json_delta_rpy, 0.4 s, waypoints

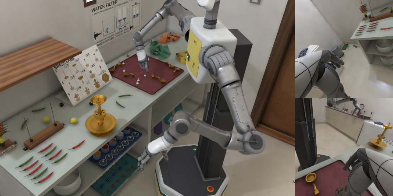R 288 -471 127, -36 9 -93, 24 97 0, 33, tips 13 16 134, 17 85 135, 7 47 80, -11 43 72. L 421 499 224, 0 0 -100, -99 -17 0, 104, tips 9 10 133, 25 -112 135, 7 -113 135, -11 -113 131. Base. Camera 601 1301 1189, -14 -79 -60, -99 16 2

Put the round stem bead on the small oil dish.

{"right": {"position": {"x": -51.2, "y": -56.8, "z": -71.2}, "rotation": {"roll": -0.2, "pitch": 0.4, "yaw": 7.6}, "thumb": {"thumb_x": -0.7, "thumb_y": 0.6, "thumb_z": -0.1}, "index": {"index_x": 0.0, "index_y": 0.0, "index_z": -0.4}, "middle": {"middle_x": 0.0, "middle_y": 0.0, "middle_z": 0.1}, "ring": {"ring_x": 0.0, "ring_y": 0.0, "ring_z": -0.7}}, "left": {"position": {"x": -0.2, "y": -0.2, "z": 0.0}}, "base": {"forward": 0.1, "left": 0.0, "turn_left": 0.0}}
